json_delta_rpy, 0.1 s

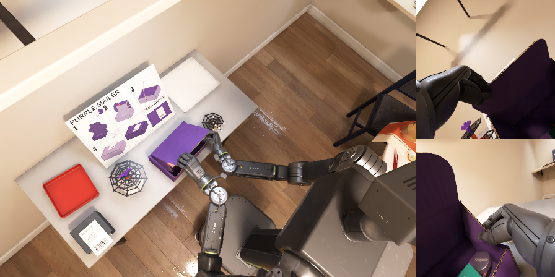R 552 -114 113, 91 24 -33, 31 -94 17, 0, tips 13 32 104, 16 44 105, 3 41 102, -10 39 101, -22 42 91. L 519 53 233, 78 -5 -62, -61 11 -78, 0, tips 13 -35 104, 18 -46 105, 4 -45 105, -11 -43 102, -24 -44 92. Base. Camera 383 293 1194, 11 -35 -93, -76 -64 15

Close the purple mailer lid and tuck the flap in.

{"right": {"position": {"x": 0.8, "y": -0.1, "z": 0.0}, "rotation": {"roll": 0.0, "pitch": 0.0, "yaw": -0.3}}, "left": {"position": {"x": 3.4, "y": -0.2, "z": -0.2}, "rotation": {"roll": 0.0, "pitch": 0.0, "yaw": -0.4}}}
